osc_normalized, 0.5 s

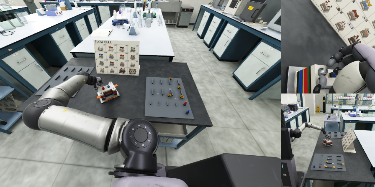R 408 -575 83, 0 0 -100, -7 -100 0, 12, tips 14 22 91, 14 56 92, 6 37 62, -8 34 55. Base. Head -86 49. Camera 57 -80 605, 5 -66 -75, -100 -7 0

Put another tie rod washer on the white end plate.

[-0.240, -0.018, 0.212, 0.000, 0.001, 0.007, 0.65, -0.001, -0.010, 0.000, 0.000, 0.013, -0.001, 0.000, 0.000, 0.000, 0.000, 0.000, 0.000, 0.000, 0.000, 0.000, 0.000, 0.000]
